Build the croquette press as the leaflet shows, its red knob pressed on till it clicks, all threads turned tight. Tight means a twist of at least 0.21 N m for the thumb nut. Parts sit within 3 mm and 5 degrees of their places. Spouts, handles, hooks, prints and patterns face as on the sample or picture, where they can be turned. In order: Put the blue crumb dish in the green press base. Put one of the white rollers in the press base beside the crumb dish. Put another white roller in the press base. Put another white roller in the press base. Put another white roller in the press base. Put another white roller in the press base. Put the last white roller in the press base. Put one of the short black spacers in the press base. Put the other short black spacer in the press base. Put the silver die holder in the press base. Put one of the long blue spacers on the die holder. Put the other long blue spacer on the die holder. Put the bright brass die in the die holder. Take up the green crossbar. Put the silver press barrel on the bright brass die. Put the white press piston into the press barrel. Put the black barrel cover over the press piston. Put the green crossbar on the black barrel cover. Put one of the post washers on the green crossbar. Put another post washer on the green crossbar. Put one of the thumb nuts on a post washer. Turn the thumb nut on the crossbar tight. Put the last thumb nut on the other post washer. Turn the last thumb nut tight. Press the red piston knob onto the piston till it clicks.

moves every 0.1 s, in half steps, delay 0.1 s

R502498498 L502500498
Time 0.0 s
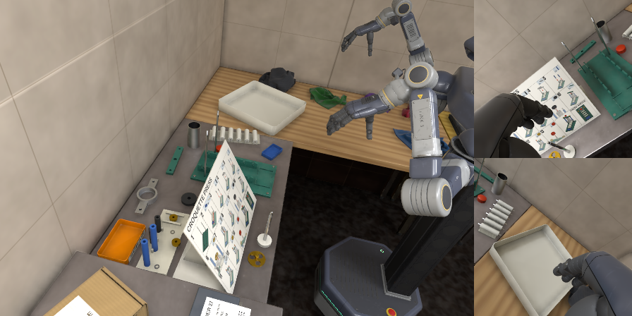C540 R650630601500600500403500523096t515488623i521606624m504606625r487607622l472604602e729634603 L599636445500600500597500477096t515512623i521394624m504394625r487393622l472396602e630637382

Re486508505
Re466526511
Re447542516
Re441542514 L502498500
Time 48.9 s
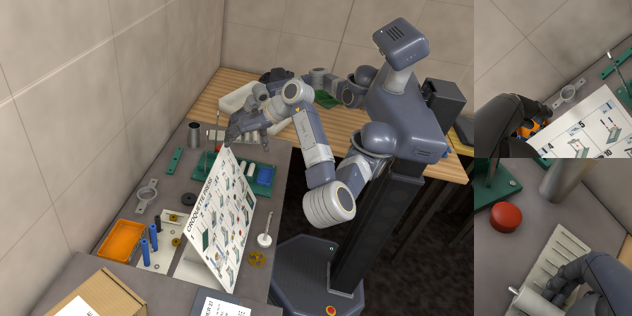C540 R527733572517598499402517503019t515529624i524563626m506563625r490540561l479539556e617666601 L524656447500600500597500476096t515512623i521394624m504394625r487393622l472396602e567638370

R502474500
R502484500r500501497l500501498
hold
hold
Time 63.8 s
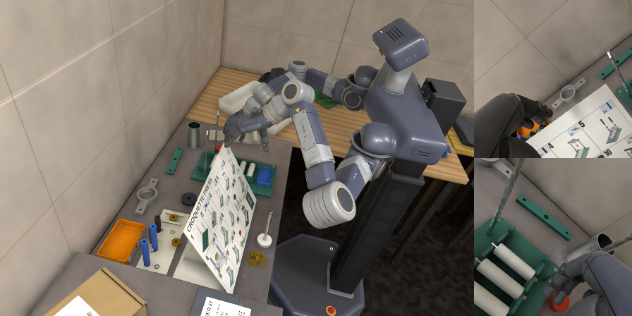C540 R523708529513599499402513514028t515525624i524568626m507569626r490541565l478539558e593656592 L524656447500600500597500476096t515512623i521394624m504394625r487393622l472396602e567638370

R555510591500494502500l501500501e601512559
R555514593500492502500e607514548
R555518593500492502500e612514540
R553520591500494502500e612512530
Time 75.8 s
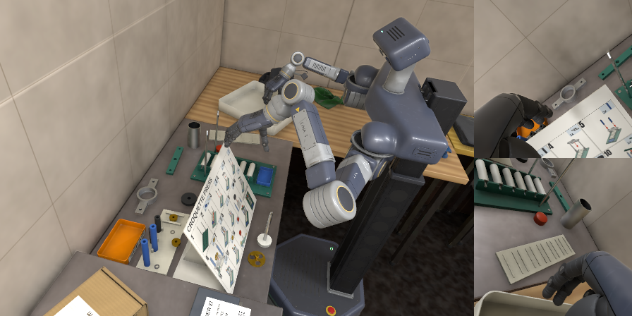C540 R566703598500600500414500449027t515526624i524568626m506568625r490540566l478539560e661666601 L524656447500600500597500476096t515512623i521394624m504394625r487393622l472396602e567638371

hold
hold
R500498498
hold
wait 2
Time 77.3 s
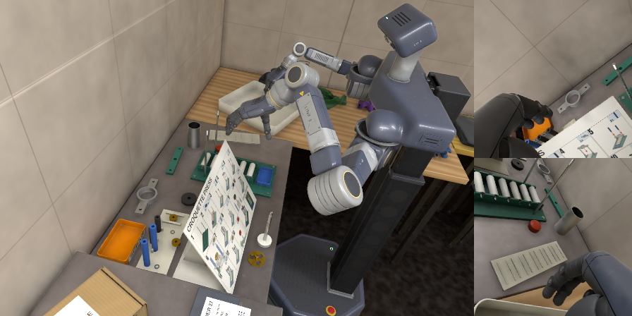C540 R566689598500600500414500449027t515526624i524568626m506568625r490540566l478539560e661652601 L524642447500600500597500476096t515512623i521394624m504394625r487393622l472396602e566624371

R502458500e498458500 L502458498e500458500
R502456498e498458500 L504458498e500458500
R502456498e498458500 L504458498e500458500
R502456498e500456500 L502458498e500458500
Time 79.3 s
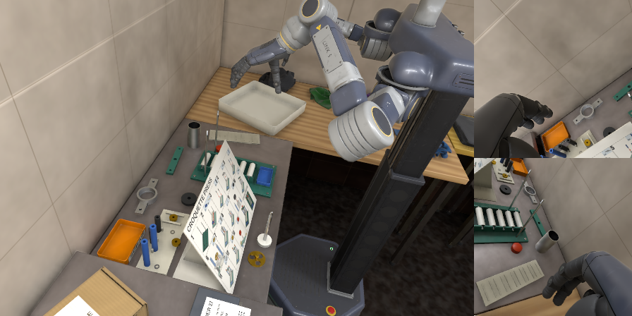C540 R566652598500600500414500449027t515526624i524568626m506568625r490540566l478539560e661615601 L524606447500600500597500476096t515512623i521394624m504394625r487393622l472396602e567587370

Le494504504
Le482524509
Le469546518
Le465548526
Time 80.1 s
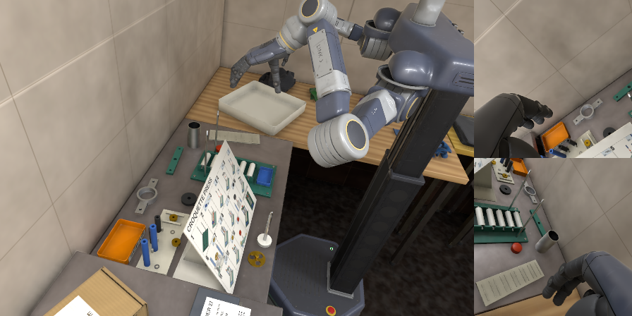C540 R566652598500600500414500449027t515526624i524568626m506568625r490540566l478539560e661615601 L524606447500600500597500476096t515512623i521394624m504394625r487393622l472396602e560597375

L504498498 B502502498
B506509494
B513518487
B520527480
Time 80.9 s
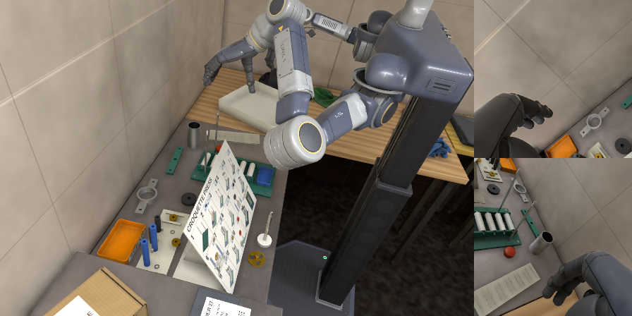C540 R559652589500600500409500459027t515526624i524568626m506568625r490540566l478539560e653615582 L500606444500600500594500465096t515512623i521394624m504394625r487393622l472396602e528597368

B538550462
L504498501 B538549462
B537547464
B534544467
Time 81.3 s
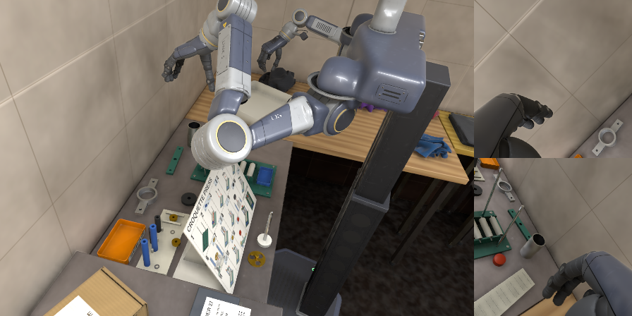C540 R550652582501600500405500470027t515526624i524568626m506568625r490540566l478539560e643615563 L475606444500600500589500454096t515512623i521394624m504394625r487393622l472396602e494596366

B529538471
B523531477
R509500501 B517523483
B510515489
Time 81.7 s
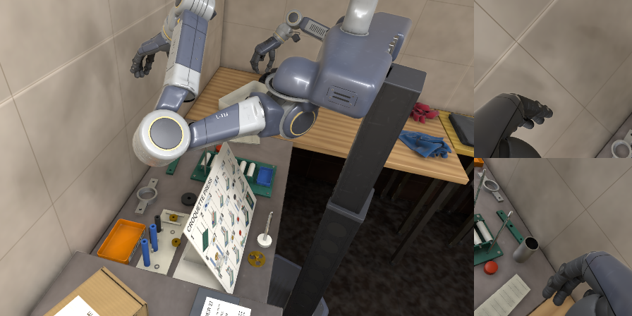C540 R543652577501600500403501477027t515526624i524568626m506568625r490540566l478539560e636615551 L457606445501600500585500448096t515512623i521394624m504394625r487393622l472396602e472596366

hold
hold
hold
hold
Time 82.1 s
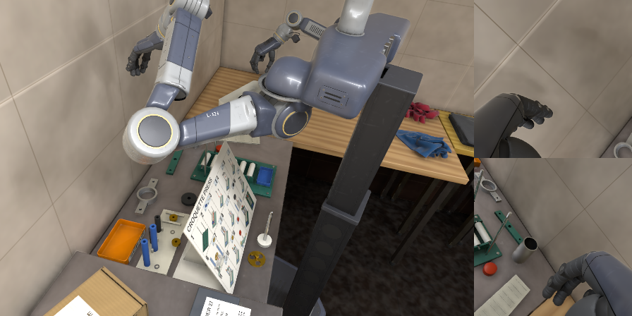C540 R545652577500600500403500478027t515526624i524568626m506568625r490540566l478539560e636615550 L459605446500600500585500447096t515512623i521394624m504394625r487393622l472396602e470596366

hold
hold
hold
hold
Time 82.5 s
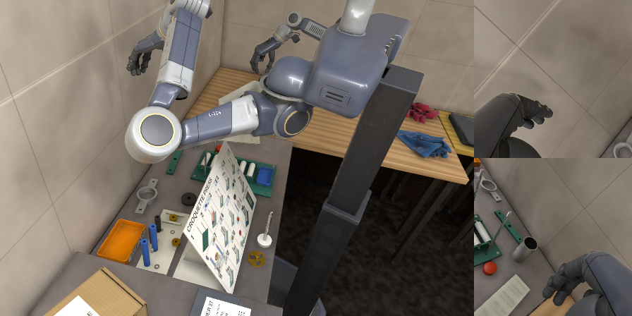C540 R544653577501600500403501477027t515526624i524568626m506568625r490540566l478539560e635615551 L457606446500600500585500447096t515512623i521394624m504394625r487393622l472396602e470596366

hold
hold
E497502
E479511
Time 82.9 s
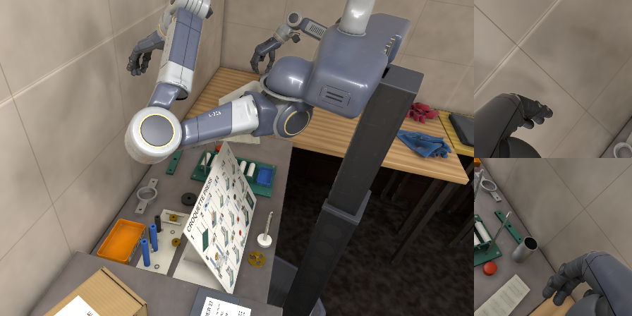C540 R544652577500600500403500478027t515526624i524568626m506568625r490540566l478539560e635615550 L458605446500600500585500447096t515512623i521394624m504394625r487393622l472396602e470596366

E449527
E420542
E404550
E410547
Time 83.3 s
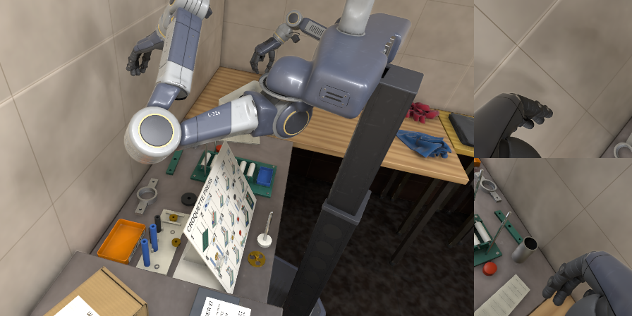C540 R544652577500600500403500478027t515526624i524568626m506568625r490540566l478539560e635615550 L458605446500600500585500447096t515512623i521394624m504394625r487393622l472396602e470596366

E436533
hold
hold
hold
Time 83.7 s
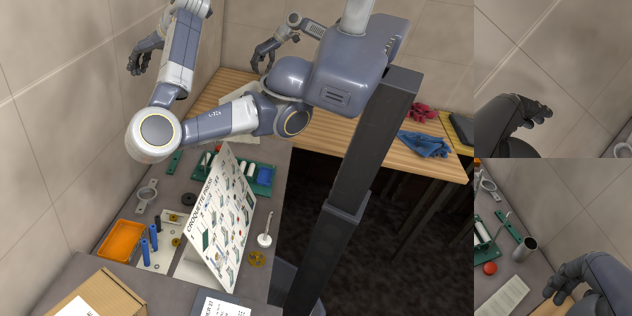C540 R544652577500600500403500478027t515526624i524568626m506568625r490540566l478539560e635615550 L458605446500600500585500447096t515512623i521394624m504394625r487393622l472396602e470596366

hold
hold
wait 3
Li501500500r500513502l500503502
Li502500500m501500500r501546492l502524507
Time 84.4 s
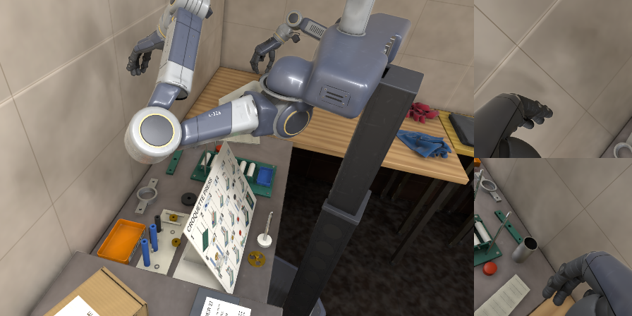C540 R544652577500600500403500478027t515526624i524568626m506568625r490540566l478539560e635615550 L458605446500600500585500447096t515512623i521394624m504394625r487397622l472396603e470596366

Li502500500m502500500r502560468l506556494
Lr502547450l507559464
Lr502519457l504535454
Ll501507469
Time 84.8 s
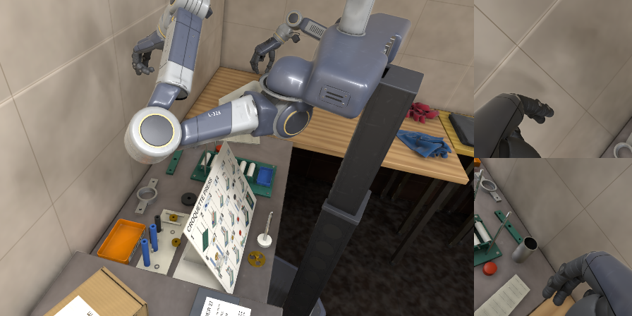C540 R544652577500600500403500478027t515526624i524568626m506568625r490540566l478539560e635615550 L458605446500600500585500447096t515512623i523394624m506394625r490460571l478462568e470596366

Ll500499487
Lt500499501i500503501m500502500r500500497
L505490481500496500500t500490501i500513501m500510500e513478482
L513476459499488502500t500488501i500514501m500512500e532448456
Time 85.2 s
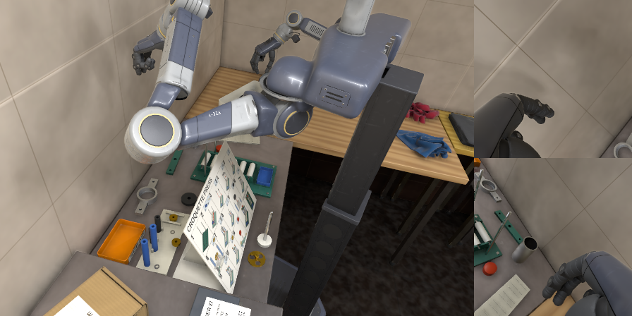C540 R544652577501600500403500478027t515526624i524568626m506568625r490540566l478539560e635615550 L458605445500600500586500448095t515509624i523400626m506398625r490460567l478461560e471595365

L516502446497480503500t500486501i501511500m500512500e550448435
L513550443496474502500t500487500i501510500m500512500e556470432
L507586451497470500500t500487500i500511500m500512500e544502451
L501600467497470500500t500488500i500511500m500512500e521522475
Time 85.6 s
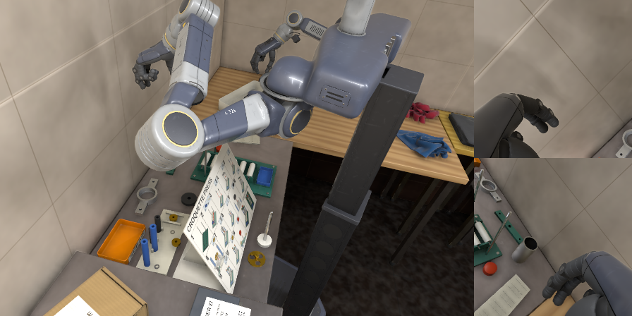C540 R544652577500600500403500478027t515526624i524568626m506568625r490540566l478539560e635615550 L461613433499600497594500465061t515491624i524416626m506414625r490460566l478461560e482588351

L497604479496470502500t500489500i500511500m500512500e504526493
L496604483496470502500t500490500i500507500m500511500e495526506
L497602487496470502500t500497500i500506500m500505500e485530511
L497602487496470502500t500498500m500504500e479532522
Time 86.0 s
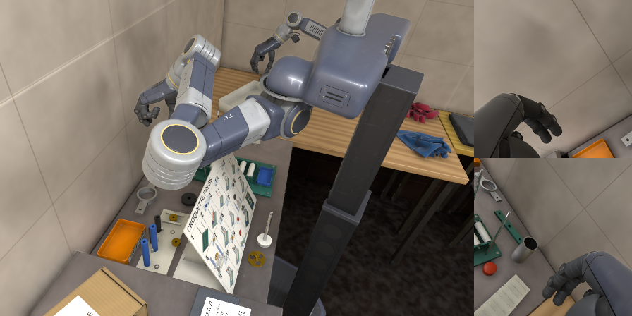C540 R544653577501600500403500478027t515526624i524568626m506568625r490540566l478539560e635615551 L459640430499600493600500491037t515480624i524428626m506427625r490460566l478461560e481595351

Re500500500 L499604486494470501500m500501500l500500499e477538525
L497604487496470499500t501486497i499507498m500507498r500499498l500499498e477546530
L495604488496470499500t500499500i500501500m501501500r500499500l501500500e480552530
L492604488494468501500t500501500e480554533
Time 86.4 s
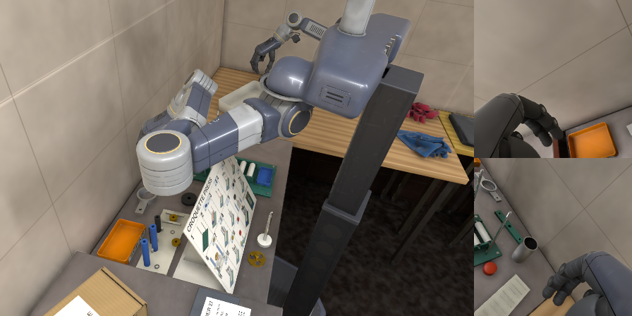C540 R544652577500600500403500478027t515526624i524568626m506568625r490540566l478539560e635615550 L459660427502600490599499511025t516472623i523433625m506432624r490460565l478461559e477605357

L493604489494468501500r500500501e484558531
L495604488496470499500m500499500e493560530
L495602491496470499500i500499500e496562533
L495602491497470500500e500562534
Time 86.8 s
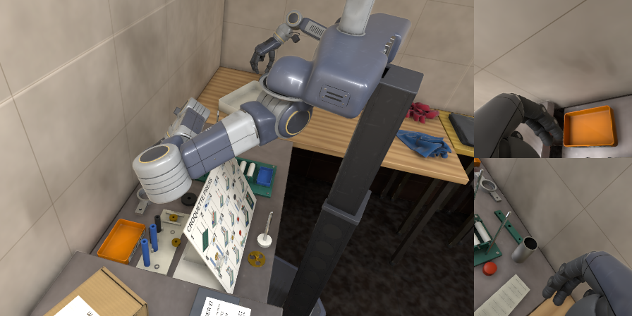C540 R544652577500600500403500478027t515526624i524568626m506568625r490540566l478539560e635615550 L457684425505599488594499534032t515477624i524430626m507430625r490460566l479461560e475618364

L495604493496470499500e505564535
L497604495496470499500e506564539
L498592496496474499500e509556536
L500574497498478499500e510546532
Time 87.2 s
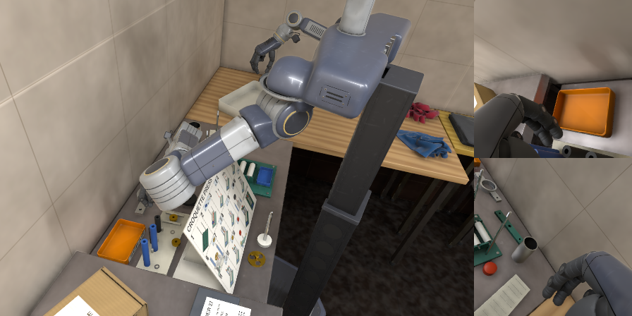C540 R544653577500600500403500478027t515526624i524568626m506568625r490540566l478539560e635615550 L456706424509599486584500554032t515477624i524429626m507430625r490460566l479461560e477632372

L501546498500486500500
L501518498
hold
hold
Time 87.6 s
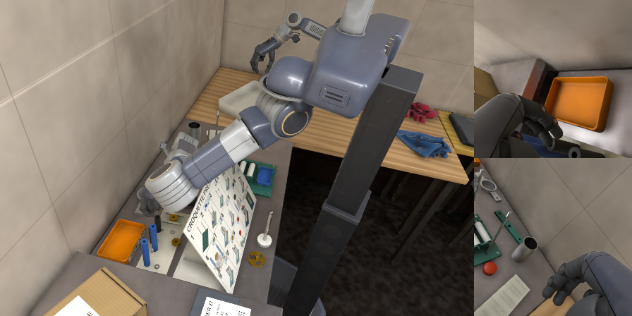C540 R544652577500600500403500478027t515526624i524568626m506568625r490540566l478539560e635615550 L456712424510599486581500559032t515477624i524429626m507430625r490460566l479461560e478635374

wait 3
L500498497
hold
hold
L500516497
L500534497
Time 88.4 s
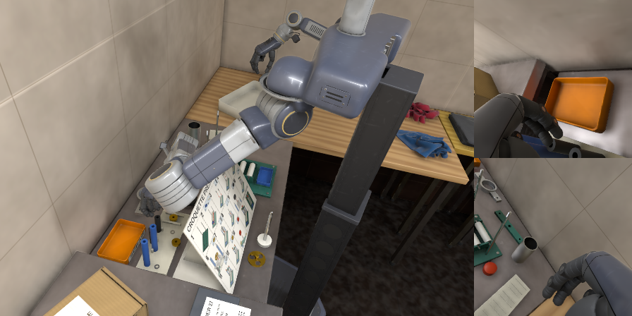C540 R544652577500600500403500478027t515526624i524568626m506568625r490540566l478539560e635615550 L456714424510599486581500559032t515477624i524429626m507430625r490460566l479461560e478636374

L501540498
L501536498
L501528498
L501520498e498504509
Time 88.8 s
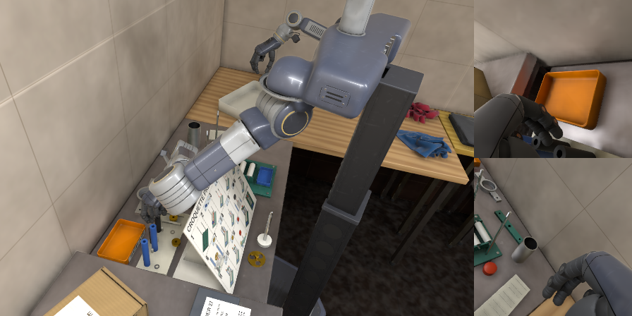C540 R544652577500600500403500478027t515526624i524568626m506568625r490540566l478539560e635615550 L456722424510598486581500559032t515477624i524429626m507430625r490460566l479461560e479639376

hold
hold
hold
Lt500493500i500510499m500508500
Lt500489500i500512499m500512500
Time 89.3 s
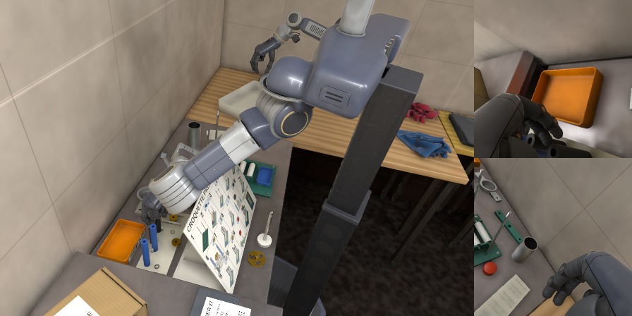C540 R544652577500600500403500478027t515526624i524568626m506568625r490540566l478539560e635615550 L456723424510599486581500559029t515475624i524432626m507432625r490460566l479461560e479639377

Lt500489500i500506500
Lt500497500i500504500
Li500501500m500502499
Lt500493498i499504499m499505498r500500498l500500498
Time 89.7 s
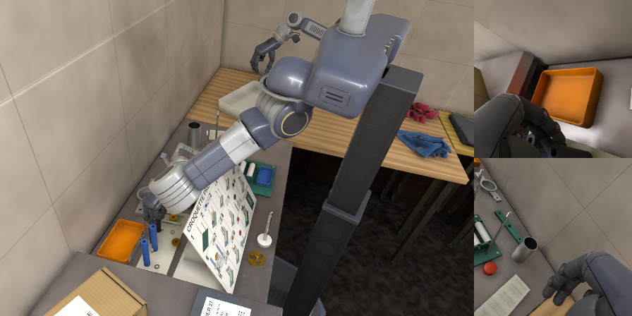C540 R544652577500600500403500478027t515526624i524568626m506568625r490540566l478539560e635615550 L456723424510599486581500559014t515469625i524440625m507439626r490460566l479461560e479639377

Lt501486495i499505498m499507497r500500497l500500497
Lt501485495i499506498m499507497r500500497l501500497
L500492497t501484495i499508498m500509497r500500497l501499497
L500480497t501488497i499507498m500508497r500500497
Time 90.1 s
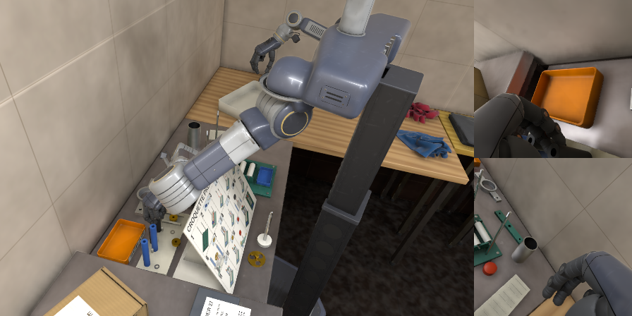C540 R544652577500600500403500478027t515526624i524568626m506568625r490540566l478539560e635615550 L456722424510599486581500559011t516466624i524440625m506441625r490460563l479461556e479639376

L501470498t500491497i499506498m500506497r500500497l500500498
L503468497m500506497r500500497l500500498
L503476497l500500498
L501488498t501489497i499504499m500505498r500499497l500499498
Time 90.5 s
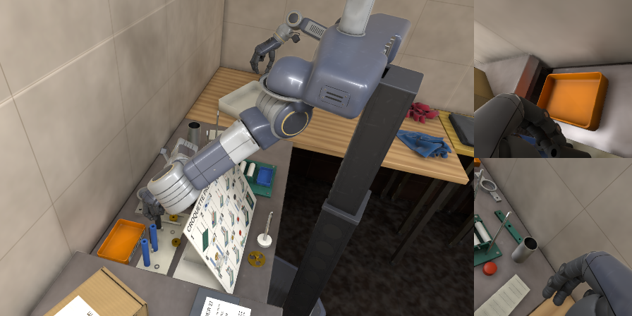C540 R544652577500600500403500478027t515526624i524568626m506568625r490540566l478539560e635615550 L456717424510599486581500559011t515468624i524441625m506441625r490460560l479460554e478637375

hold
hold
L500500497r500499499l500499499
hold
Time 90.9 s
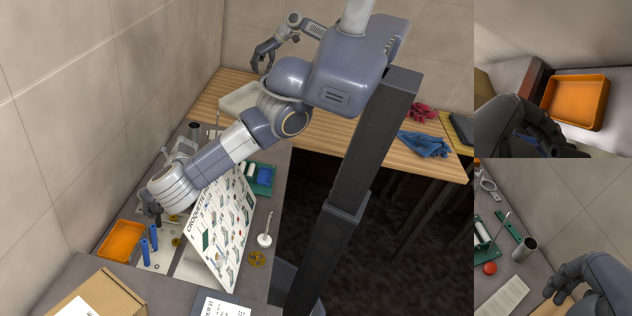C540 R544652577500600500403500478027t515526624i524568626m506568625r490540566l478539560e635615550 L456716424510599486581500559011t515467624i524441625m506441625r490459557l478459552e478637375

Li498506498m500506497l500499499
L501500496t501488496r499499499
hold
L501500498m499507497r500499499
hold
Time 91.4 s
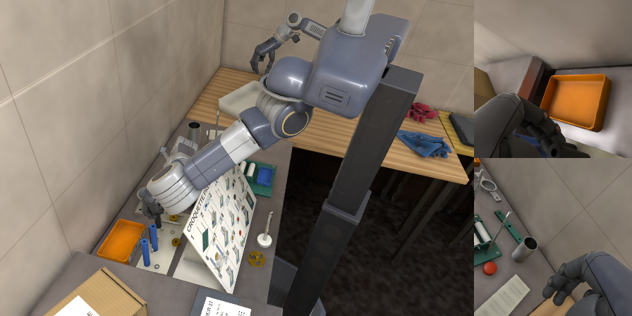C540 R544652577500600500403500478027t515526624i524568626m506568625r490540566l478539560e635615550 L456716424510599486581500559011t515467624i524441625m507441625r490458556l478458551e478637374

hold
L501468508500502500500
L500438521500504500500e482476509
L501432548500510500500e473474529
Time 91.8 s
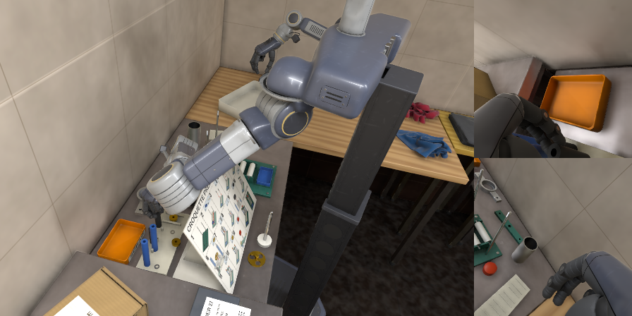C540 R544652577500600500403500478027t515526624i524568626m506568625r490540566l478539560e635615550 L455711425510599486581500558011t515467624i523441625m506441625r490457556l478458551e477634375

L502438575502516501500t501487496i499507498e468482554
L505442590502518501500e469488568
L508444593502518501500e472486573
L514446590502518501500e477484574
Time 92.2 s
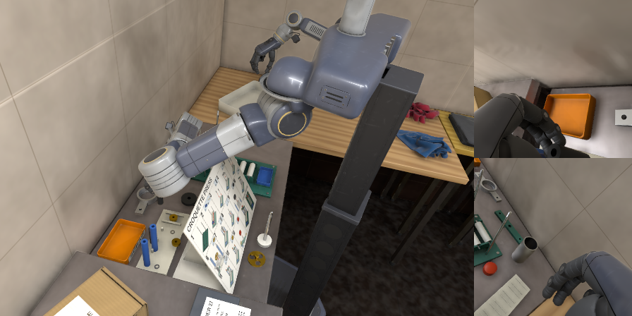C540 R544653577500600500403500478027t515526624i524568626m506568625r490540566l478539560e635615550 L456698442507599486588501548011t515467624i524441625m506441625r490457556l478458551e470631389

L521446588502518501500t500490497i499505498m500506498e482484574
L530450585503518500500e486480579
L538454586503520500500e482456587
L543456586502520501500t501490497e483434595
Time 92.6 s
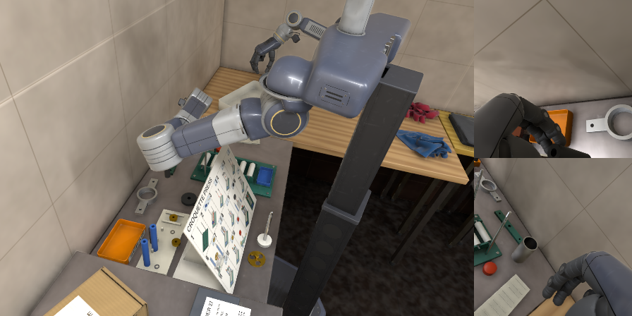C540 R544653577500600500403500478027t515526624i524568626m506568625r490540566l478539560e635615550 L461687462505599486593500536011t515467624i524441625m506441625r490457556l478458551e466625407

L546458585502518501500e490422599
L548460587503518500500e502424598
L549460585503518500500e514442590
L550460584503518500500e523448585
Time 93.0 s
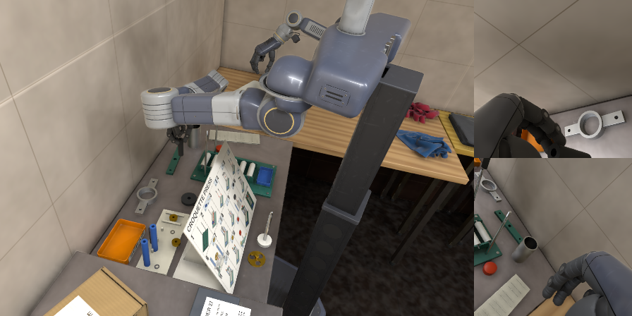C540 R544653577500600500403500478027t515526624i524568626m506568625r490540566l478539560e635615550 L471677482502599486598501522011t515467624i524441625m506441625r490457556l478458551e466609428

L550462584503518500500t501489497m500506497e531460581
L550462584503518500500e537472575
L552462585502520501500e542478572
L552462585502520501500e546484567
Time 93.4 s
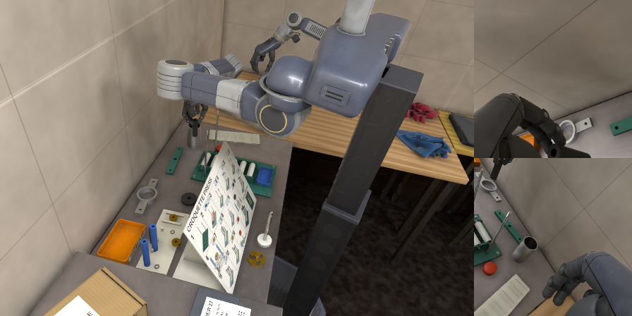C540 R544653577500600500403500478027t515526624i524568626m506568625r490540566l478539560e635615550 L482669502500599487600501508011t515467624i524441625m506441625r490457556l478458551e474602445

L553464583503518500500e551486566
L553468583503514500500e557484563
L551470582503512500500
L543482570
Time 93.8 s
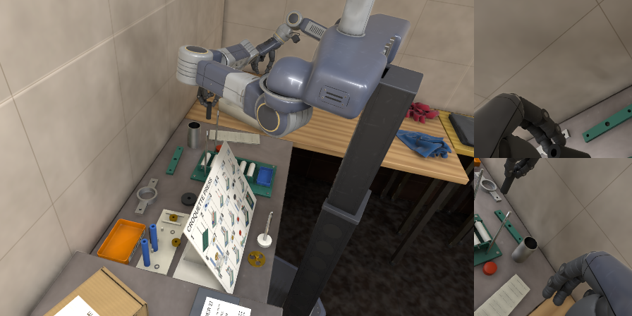C540 R544652577500600500403500478027t515526624i524568626m506568625r490540566l478539560e635615550 L494662521498599488600501495011t515467624i524441625m506441625r490457556l478458551e487599459

L533496554t501486496i499507498m500507497
L518502528502500501500t501484495m500508496
hold
Li498507497
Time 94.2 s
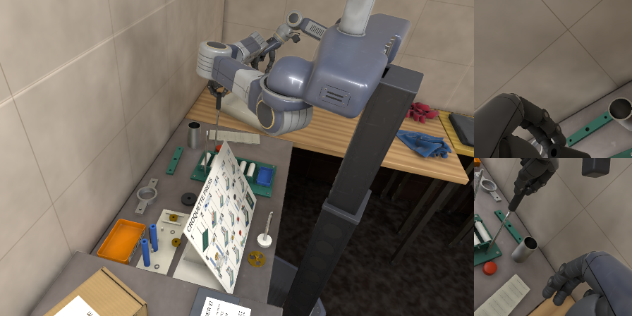C540 R544653578500600500403500478027t515526624i524568626m506568625r490540566l478539560e635615550 L500661532498599488600501494011t515467624i524441625m506441625r490457556l478458551e494600465

hold
L501498496
hold
hold
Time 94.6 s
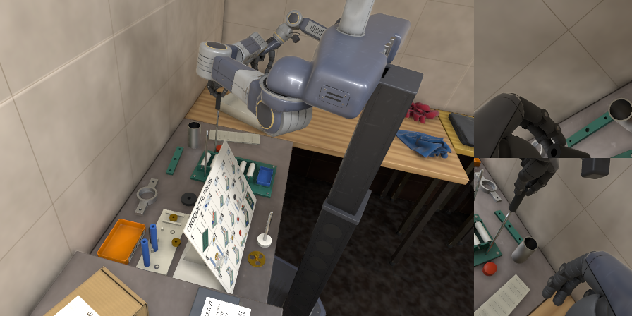C540 R544652577500600500403500477027t515526624i524568626m506568625r490540566l478539560e635615550 L500661532498599489600501494011t515467624i524441625m507441625r490457556l478458551e494600465

hold
hold
hold
L500496497
hold
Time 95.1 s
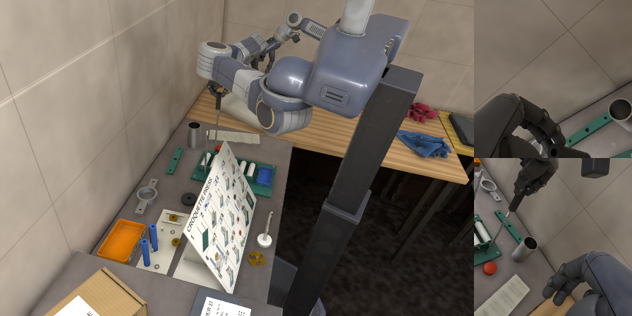C540 R544653577500600500403500478027t515526624i524568626m506568625r490540566l478539560e635615550 L500661532498599489600501494011t515467624i524441625m507441625r490457556l478458551e494600465

L503498497
hold
L503504497
L503510497498500499500
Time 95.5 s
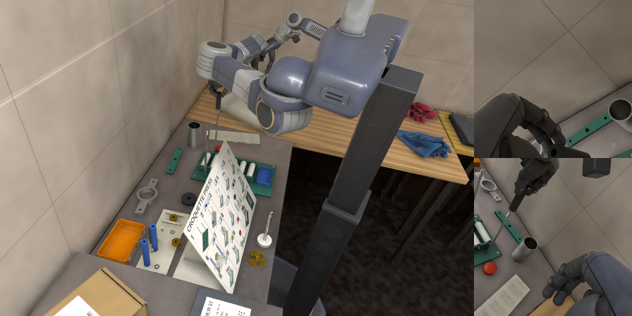C540 R544653577500600500403500478027t515526624i524568626m506568625r490540566l478539560e635615550 L500660532498599489600501494011t515467624i524441625m507441625r490457556l478458551e495600465

L503510497
L501504498498500499500
L500500497
hold
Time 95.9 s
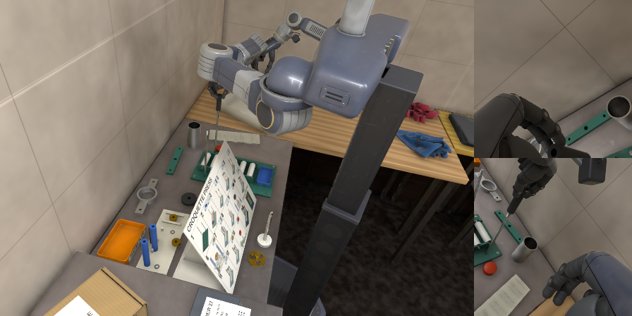C540 R544653577500600500403500478027t515526624i524568626m506568625r490540566l478539560e635615550 L500662532499599487600500494011t515467624i524441625m507441625r490457556l478458551e495601466

hold
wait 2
L501502496t502485495m499508497
L501504496
L500506497
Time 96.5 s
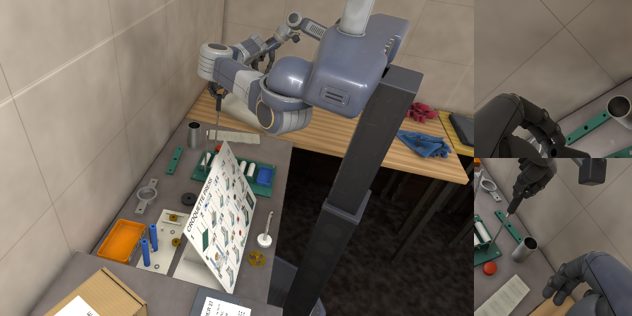C540 R544653577500600500403500478027t515526624i524568626m506568625r490540566l478539560e635615550 L500663532499599487600500494011t515467624i524441625m506441625r490457556l478458551e495601465

L500506497
L501506496
L501504496
hold
